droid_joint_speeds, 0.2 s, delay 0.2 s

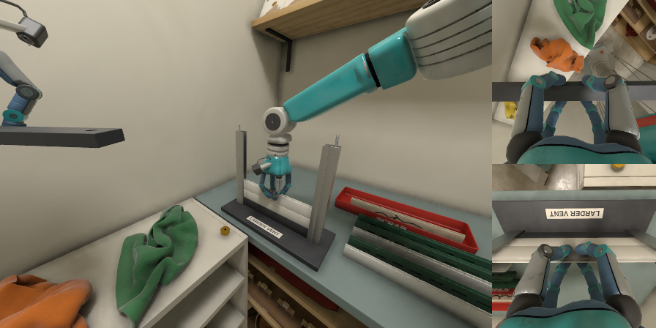R joints 86 31 -108 58 112 -61 48, 566 -187 105, -1 1 -100, 99 -16 -1, 11, tips 0 -12 122, 13 0 122, 0 13 122, -13 0 122. L joints 85 65 -64 119 -77 94 9, 383 217 338, 1 -1 -100, 44 -90 1, 37, tips 0 25 122, 25 0 122, 0 -25 122, -24 0 122. Torso joints 512. Base. Head -12 21. Camera 167 -18 365, 91 -19 -36, -20 -98 0

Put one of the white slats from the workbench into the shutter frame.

[0.00, 0.00, 0.00, -0.01, 0.01, -0.01, 0.01, 0.89, 0.000, -0.047, 0.016, 0.061, 0.000, 0.026, 0.005, 0.061, 0.025, -0.065, 0.000, 0.025, 0.00, 0.00, 0.00, 0.00, 0.00, 0.00, 0.00, 0.83, 0.000, 0.000, 0.000, 0.000, 0.000, 0.000, 0.000, 0.000, 0.000, 0.000, 0.000, 0.000, 0.000, 0.000, 0.000, 0.00, 0.00, 0.00]
